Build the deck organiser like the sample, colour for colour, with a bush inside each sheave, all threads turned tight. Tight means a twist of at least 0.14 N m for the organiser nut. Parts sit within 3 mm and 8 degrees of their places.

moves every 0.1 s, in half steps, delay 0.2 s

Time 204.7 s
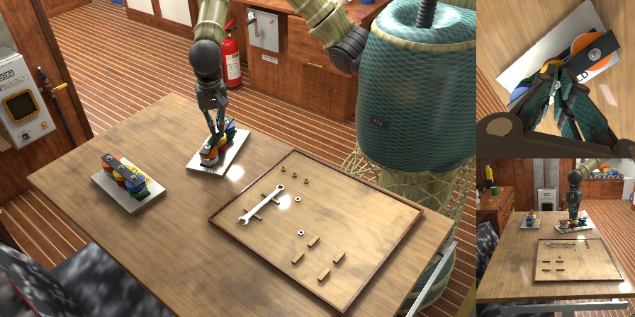C540 R472680495500600500402500483008e497572602

R500494500500498502510
R500494500500482502500
R502498500502460500500e481522514
R502502500502432498500
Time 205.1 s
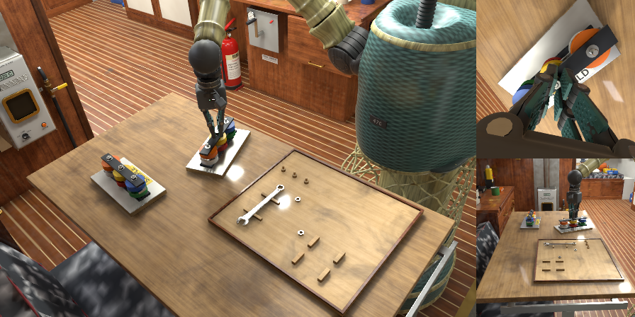C540 R472679495500600499402500482018e497572602

R500504500500404498500e457554528
R500500500500390500500e455560530
R500500500500388500500
R500502498500388500500e466552519
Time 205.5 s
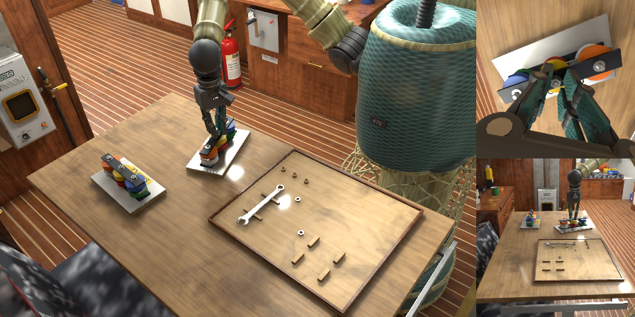C540 R472679495500600500427500431018e488582608

R502500498502388500500e466552517
R502500500502392498500
R500500500500394498500e475540512
R500500498500394500500e475542512
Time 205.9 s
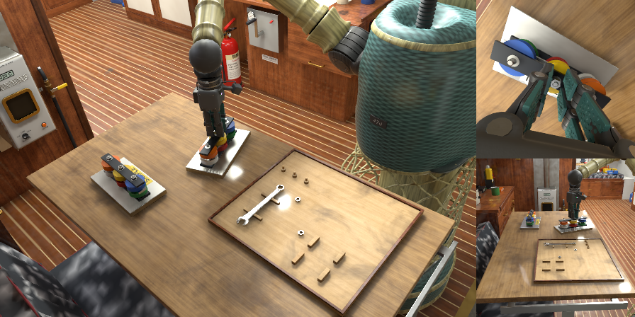C540 R472679495500600500502500400018e482592611

R500500500500394500500
R502502498500394500500e481534506
R502500498500396500500
R502500500500396498500e483534504
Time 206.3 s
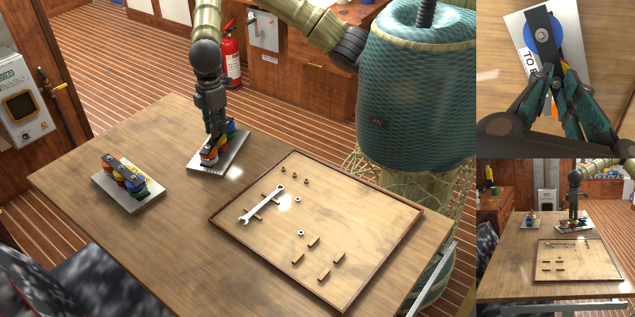C540 R472679495500600500573500432018e477600613

R500500500502396500500
R500500500500394500500e486530503
R502498498500394500500
R500500500500394500500e488528503
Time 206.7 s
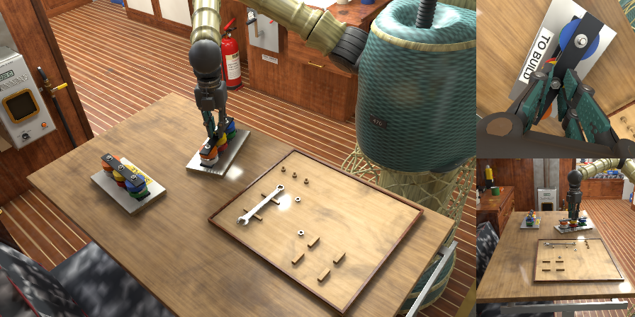C540 R472679495500600500600500504018e474607614

R500500500500396500500
R500500500502396498500e488526503
R502498498500394498500
R502500498500394500500e490524501
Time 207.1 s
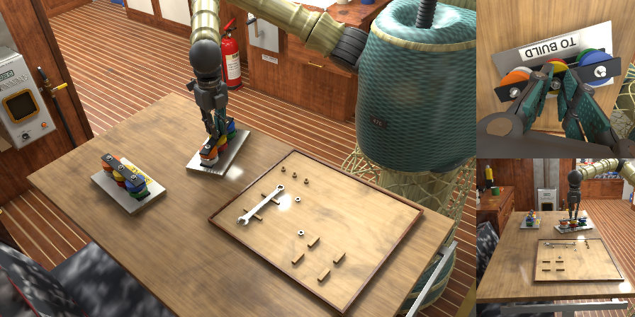C540 R472679495500600500567500574018e471612615

R500500500500394500500
R500500500500394500500e492520501
R500500500500396500500
R502500500500394500500e492522501
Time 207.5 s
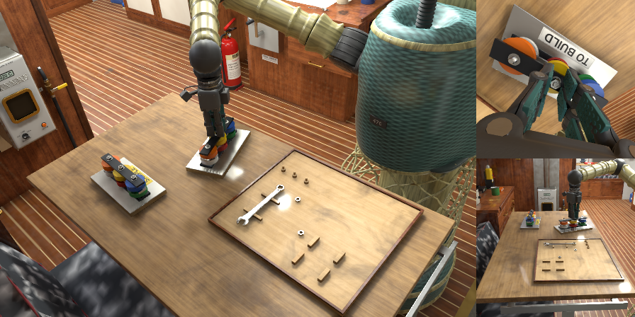C540 R471679495500600500494500600018e469617615

R502498498500394500500
R500500498502394500500e490522497
R500500500502394500500
R500502500500420498500
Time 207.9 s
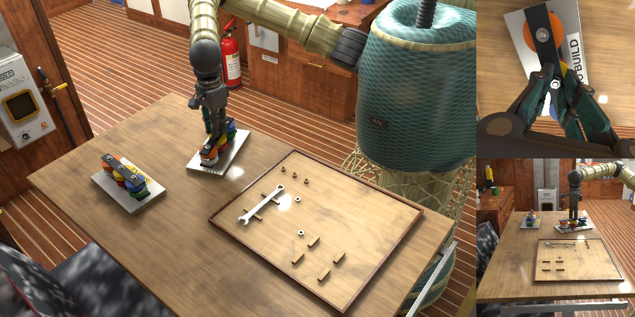C540 R472679495500600500425500566018e468621615

R502500500500462498500
R502498498500490500500
hold
hold
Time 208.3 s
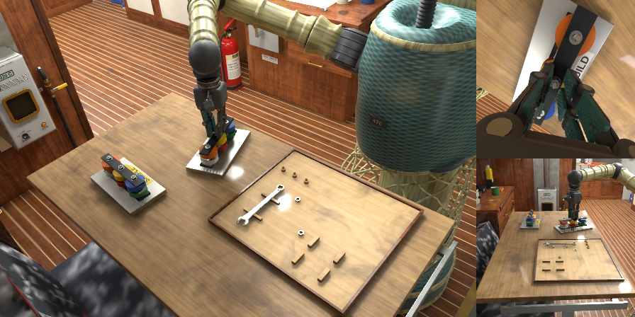C540 R472679495500600500403500524018e467623615

R500500500500528500482
R500500500500558500500e502494500
R502498498500582500500
R500498498500596502500
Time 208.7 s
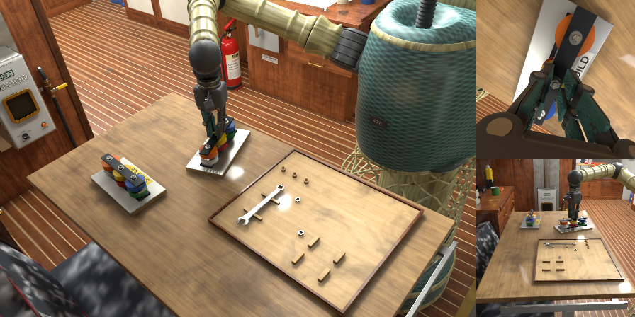C540 R472680495500600500407500538008e467622615

R500496498500602502500e506484501
R500496498500604502500
R500496500500604500500
R500496498500604502500e508480501
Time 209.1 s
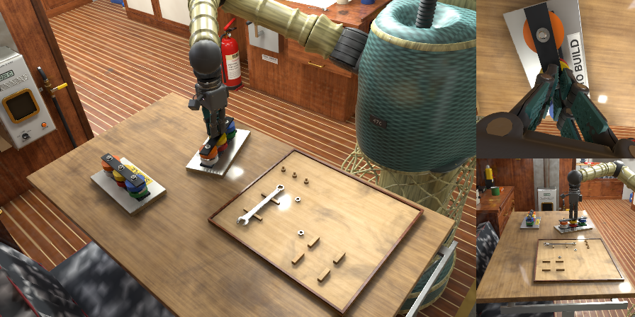C540 R472680495500600500455500589006e469618615

R500496498500604502500
R500496498500606502500
R500496498500604502500e510478499
R500496498500604502500
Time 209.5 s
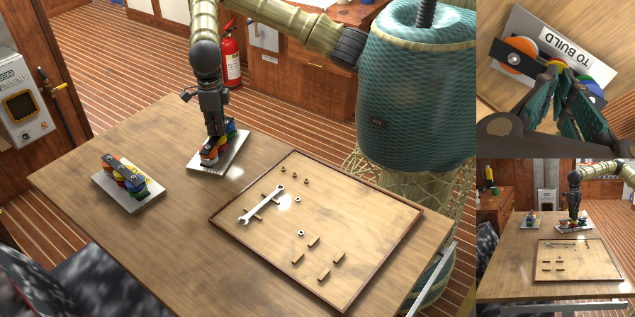C540 R472680495500600500531500595006e471613615

R500496498500604502500e510478499
R500496498500604502500
R500496498500604502500e512472497
R500496498500604502500
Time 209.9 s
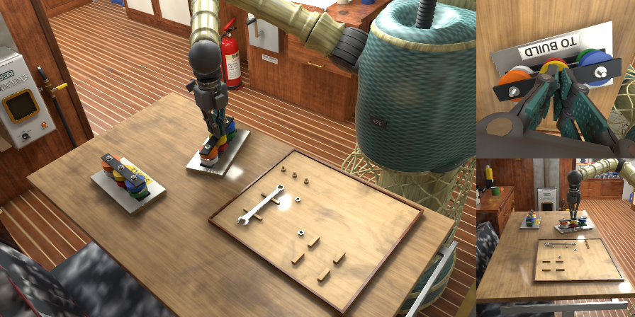C540 R472680495500600500589500545006e473609614

R500496498500604502500e515470495
R500496498500604502500
R500496498500604502500e517468496
R500496498500606502500
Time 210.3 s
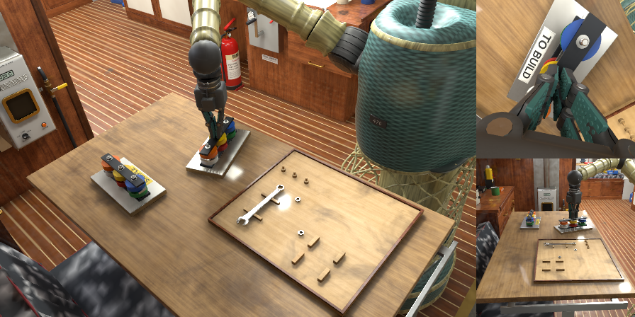C540 R472680495501600500595500469006e476602614

R500496498500608502500e519464492
R502496498500608502500
R502496498500608502500e523460490
R502496498500610502500
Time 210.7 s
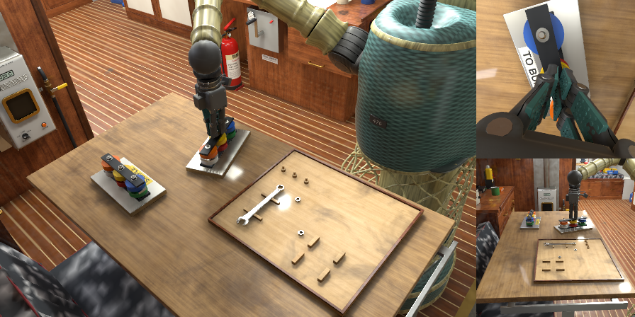C540 R472680495501600500544500410006e480595612

R500496498500610502500e529456487
R502496498500610502500
R502494498500608502500e534450481
R502494498500608502500e534448479
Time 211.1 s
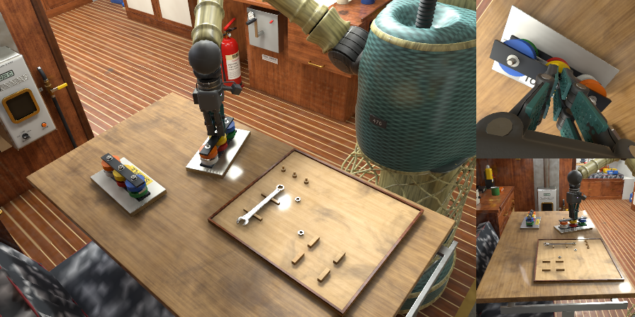C540 R472680495501600500464500407006e486585609

R502494498500612502500e541444474
R502494498500606502500
R502494498500566502500
R502494498500524502500e511488493
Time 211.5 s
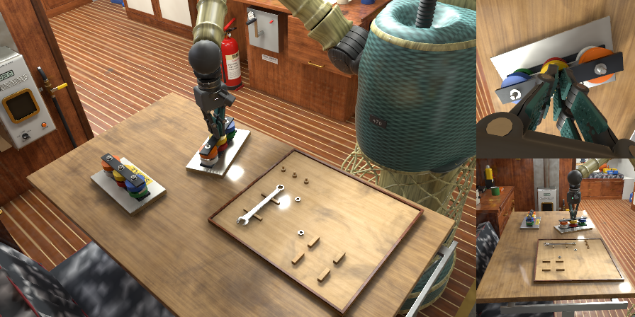C540 R472680495500600500407500464006e494574603

R500494500500504500500
hold
R502498498500500500500
hold
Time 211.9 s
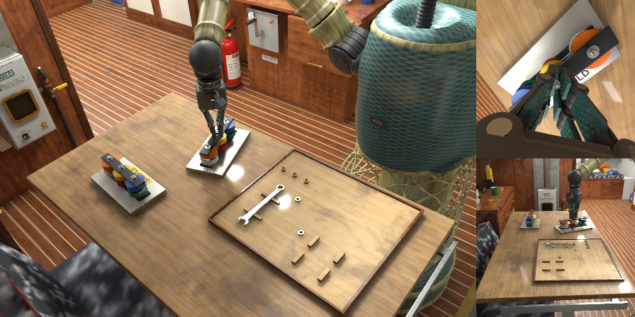C540 R472680495500600500401500483006e495573602

hold
hold
R502500500500500500500
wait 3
R502498498500496500512
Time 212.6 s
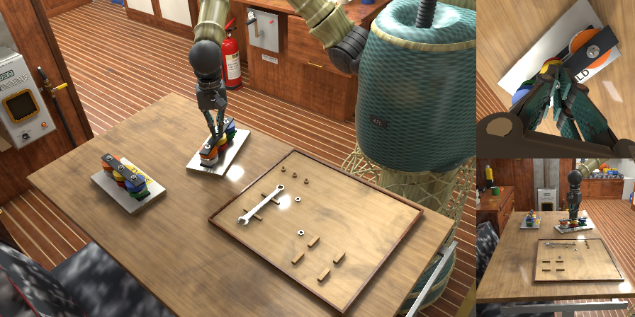C540 R472680495500600500401500484006e496572602

R500496498500476500500
R500494498500452500500e480526516
R500498500500422500500e465542525
R500502502500400500500e459552526
R500502500500392500500e459556524
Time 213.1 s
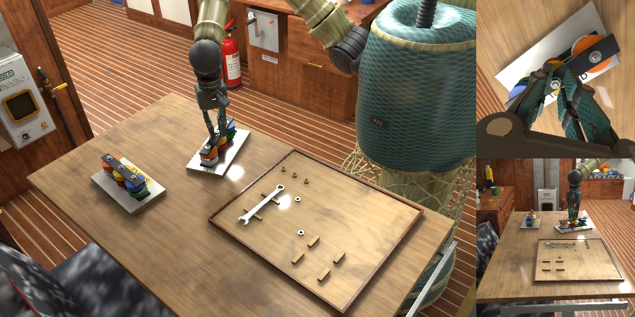C540 R472679495500600500409500459018e492577605

R502500498502390500500
R500498498502390500500e468548517
R500500500500390498500
R500502502500392498500e470548515
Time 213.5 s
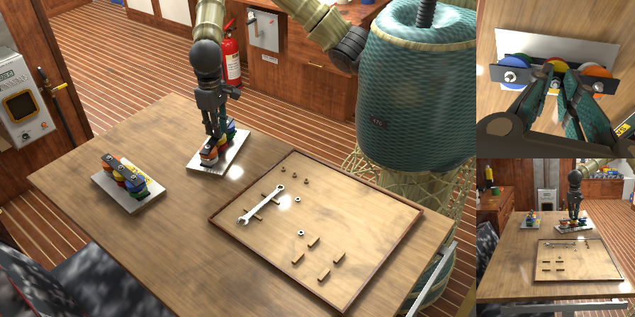C540 R472679495499600500467500405018e484588610

R500500500500394500500
R502500498500394500500e479538508
R502500498502394500500
R500500500502396500500e481534506
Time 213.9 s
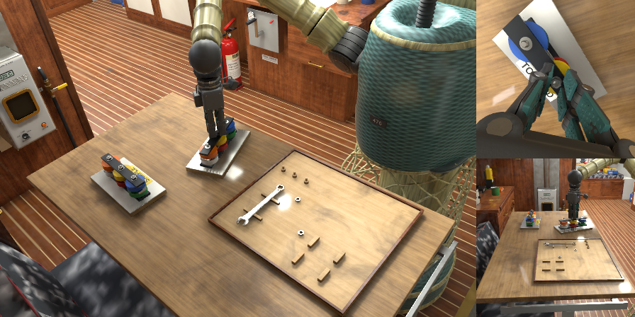C540 R472679495500600500546500411018e479597613

R500500500500396498500
R500500500500394498500e483534506
R500500498500394500500
R502500498500396500500e485530505
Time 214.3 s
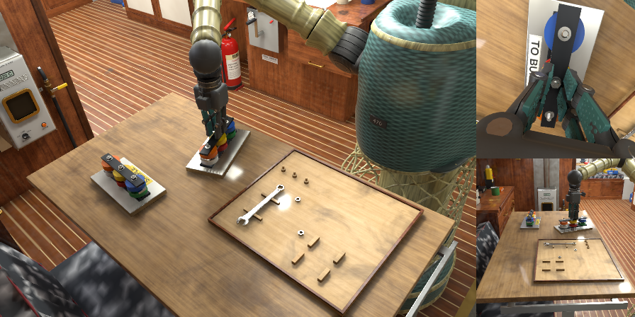C540 R472679495500600500595500470018e475605614

R502498500500394500500
R500500500500394500500e488526503
R500500500500396500500
R500500498500396500500e490524503
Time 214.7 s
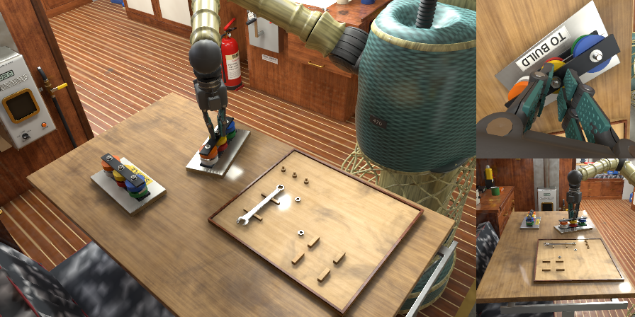C540 R472679495500600500588500548018e472610615

R502500500502394500500
R500500500502394500500e490522499
R500500498500394498500
R500500500500394498500e490524501
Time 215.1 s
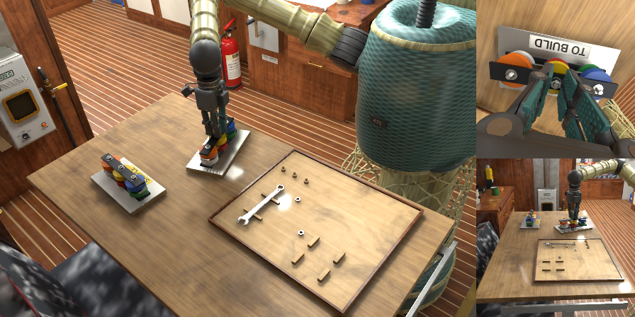C540 R471679495500600500528500596018e470615615

R502500500500396500500
R502500500500396500500e492522499
R500500498500394500500
R500500498500394500500
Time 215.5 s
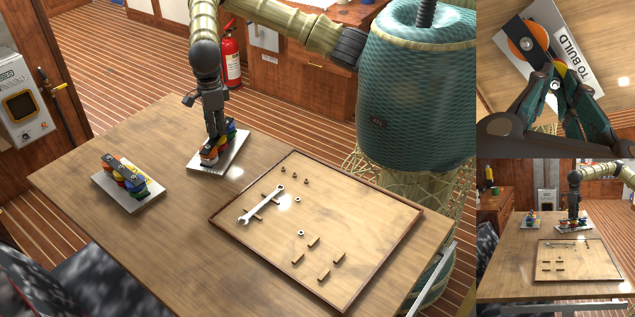C540 R471680495500600500452500588018e468620615

R500500500500396500500e494518499
R502498500500426500500
R500500500500468498500
hold
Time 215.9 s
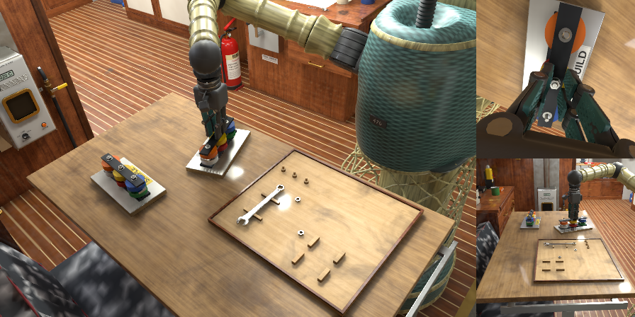C540 R471680495500600500404500530018e467623615

hold
R502498500500530502482
R502498500500560502500
R502498498500582500500e504486498
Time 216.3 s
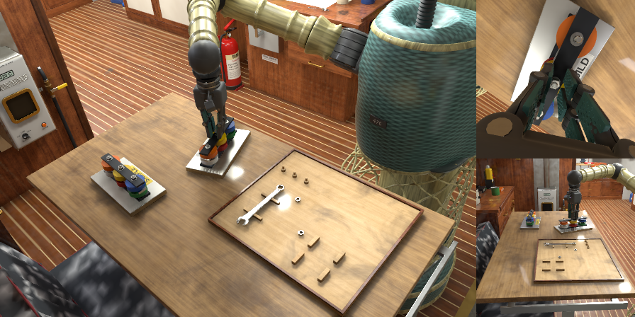C540 R471680495500600500403500525018e467623615

R500498498500596500500
R500498498500602500500e505486494
R502498498502604502500
R502498498500604502500
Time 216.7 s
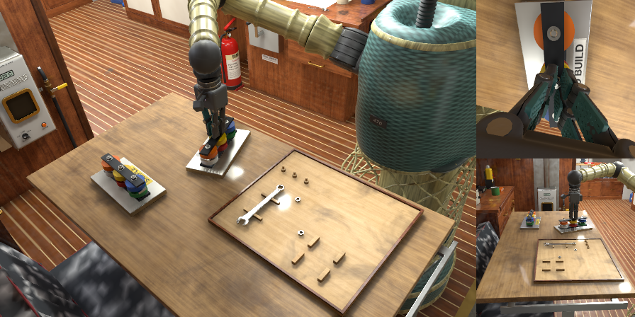C540 R472680495500600500438501578008e468620615

R502498498500604502500e506484499
R502498498500604500500
R502498498500604500500
R502498498500604502500e510476499
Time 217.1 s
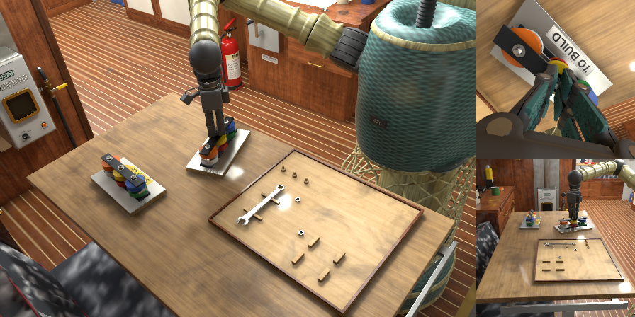C540 R472680495500600500511500599008e470615615

R502498498500604502500
R502498498500604500500e510476499
R502498498500604500500
R502498498500604500500e510476497
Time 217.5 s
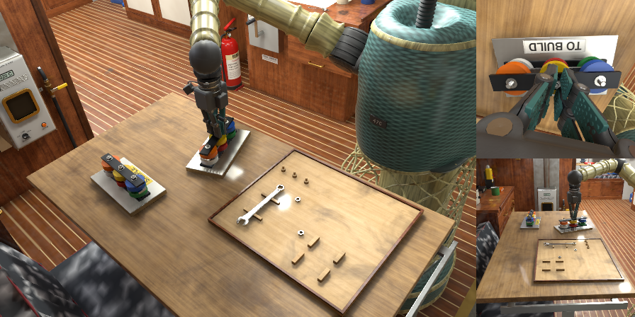C540 R472680495500600500578500563008e472610615

R502498498500604502500
R502498498500604502500e513474495
R502498498500604502500
R502498498500604500500e515472495
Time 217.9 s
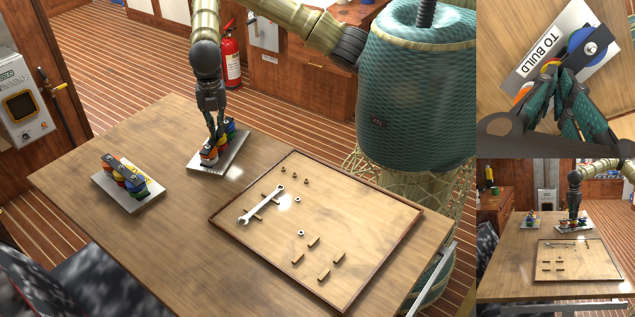C540 R472680495500600500599500489008e475605614

R502498498500604500500
R502498498500606502500e519466494
R502498498500608502500
R502498498500610500500e521462492
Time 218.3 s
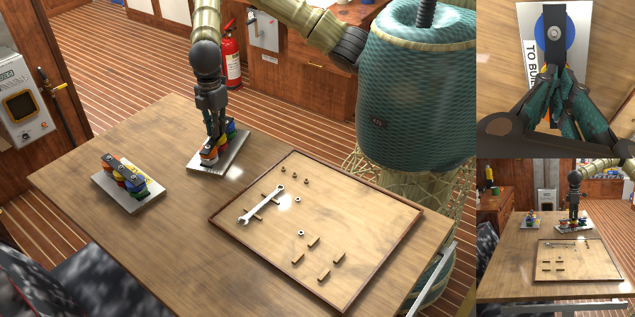C540 R472680495500600500563500422008e478598612

R502496498500610502500
R502496498500608502500e525458488
R502496498500608502500
R502496498500610502500e532454483
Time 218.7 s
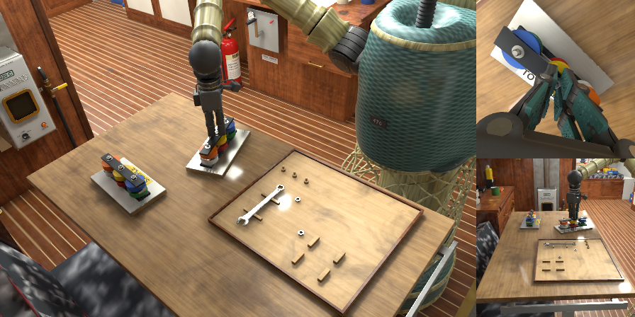C540 R472680495500600500486500401008e483589610

R502496498500610502500
R502496498500610502500e541446476
R502496498500604502500
R502496498500566500500e528466483
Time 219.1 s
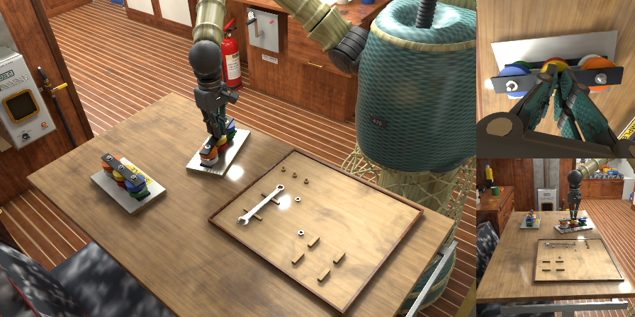C540 R472680495500600500417500444008e491578605

R502496498500524500500
hold
hold
hold
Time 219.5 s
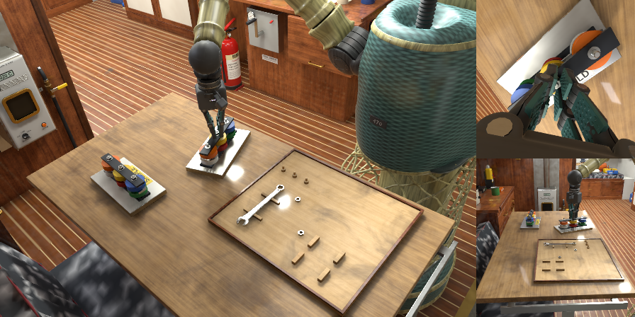C540 R472680495500600500402500481008e495574602

R502496498500478500510
R502496498500452500500e478524516
R502498500500422500500e465542525
R500502500500402500500e461552526
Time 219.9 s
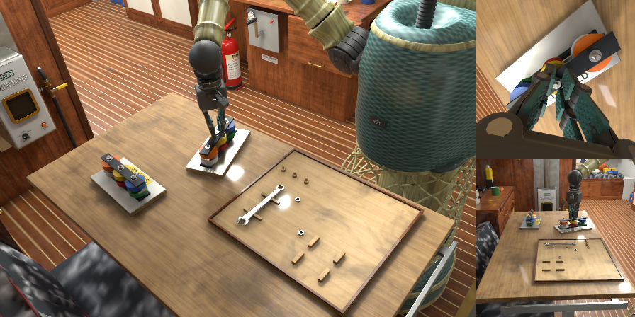C540 R472679495500600500407500464018e493576604

R500502500500394500500
R502500498500392498500e466552521
R502500498500390498500e466552519
R500502500500390500500e468548515
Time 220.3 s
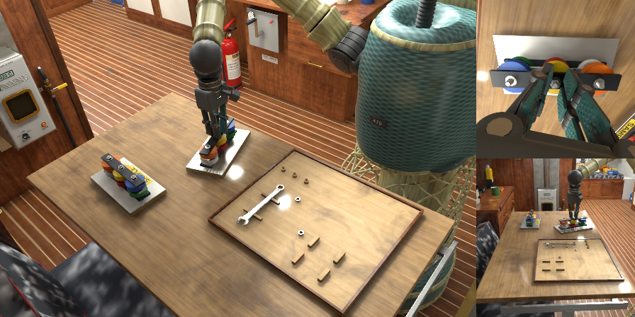C540 R472679495500600500458500409018e485587609

R500500500500392500500
R502500500502392500500e477540510
R500500498500390500500
R500502500500390498500e479540508
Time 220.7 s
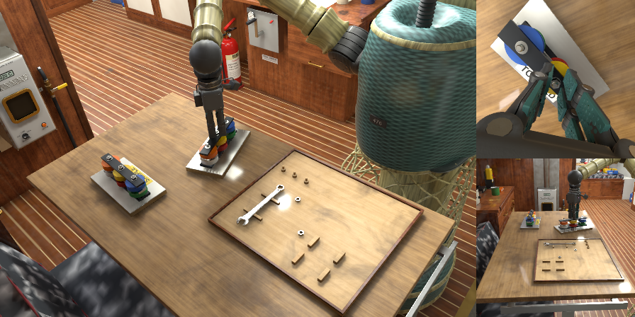C540 R472680495500600500538500407018e479596612

R500500500500394500500
R502500498500396500500e483532504
R502498498502396500500
R500500500502396500500e484530500
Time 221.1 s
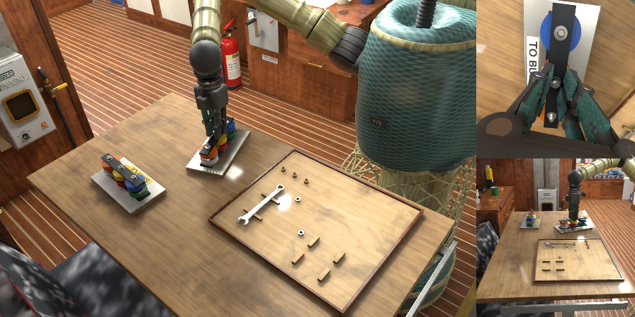C540 R472680495500600500593500463018e475604614

R500500500500396500500
R500500500500396498500
R502498500500398498500e488526503
R502500498500396500500
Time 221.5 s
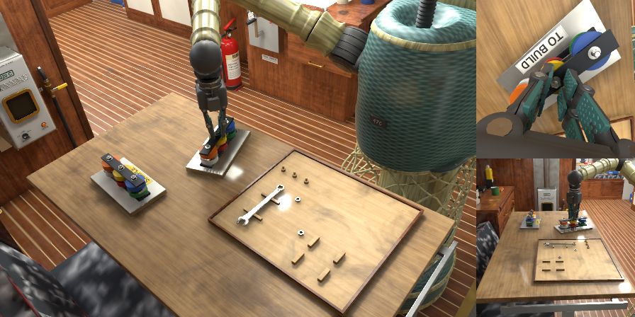C540 R472680495500600500592500540018e473609614

R500500498500396500500e490526503
R500500500500396500500
R500500500500396500500
R502500500500396500500e490522499
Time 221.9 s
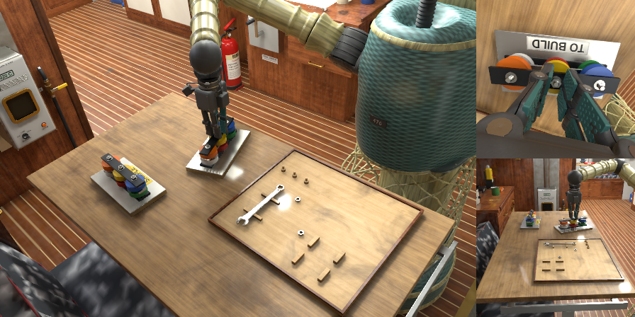C540 R472680495500600500537500593018e470615615

R502500498500416500500
R500500500500458500500
hold
hold
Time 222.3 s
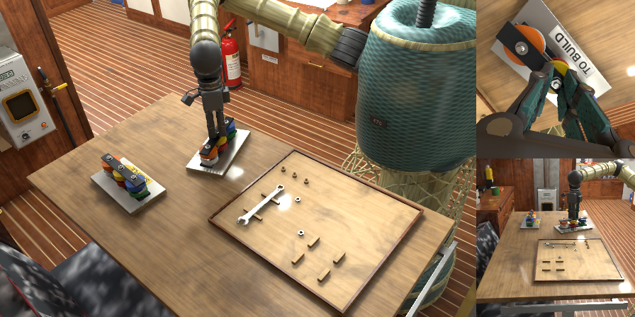C540 R472680495500600500481500598018e469618615

R502500498
hold
R500500498500502500482
R500500500500524500500
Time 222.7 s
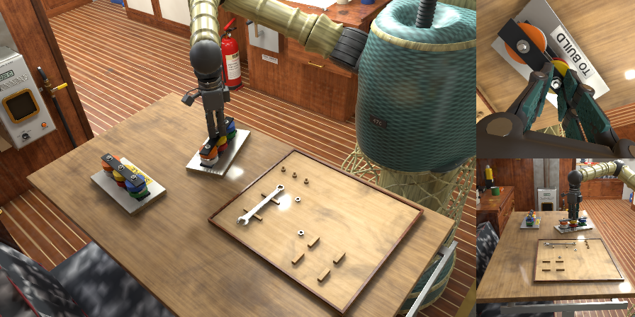C540 R472680495500600500481500598018e469618615

R500500500500552500500
R502498498500578500500e504488498
R502498498500594500500
R500498498500600500500
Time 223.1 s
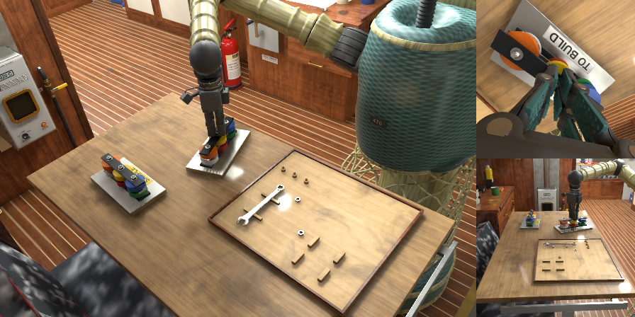C540 R472680495500600500516500599006e470616615

R500498498500602500500e508480497
R502498498500602502500
R502498498500602502500e510478497
R502498498500604500500
